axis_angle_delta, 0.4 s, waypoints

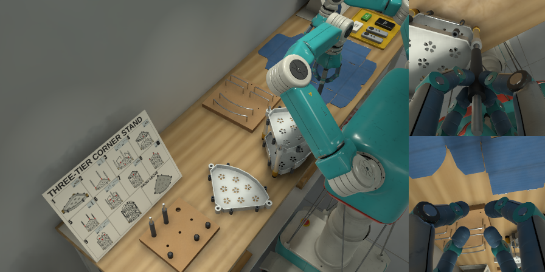R 476 -350 197, 6 30 -95, -56 80 22, 26, tips 0 -20 123, 20 0 123, 0 19 123, -20 0 123. L 304 -77 298, -1 0 -100, 29 -96 0, 11, tips 0 12 123, 12 0 123, 0 -12 122, -12 0 123. Camera -37 996 1268, 40 -49 -77, -78 -63 0

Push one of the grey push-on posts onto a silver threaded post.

right position: 0.0 0.0 0.0; thumb: 0.0 0.0 0.0; index: 0.0 0.0 0.0; middle: 0.0 0.0 0.0; ring: 0.0 0.0 0.0
left position: -0.3 0.1 -2.3; rotation: 0.66 0.75 -0.05 0.3; gripper: 0.0; thumb: 0.0 -0.8 -0.4; index: -1.4 0.2 -0.8; middle: 0.0 1.0 -0.6; ring: 1.4 0.2 -0.8
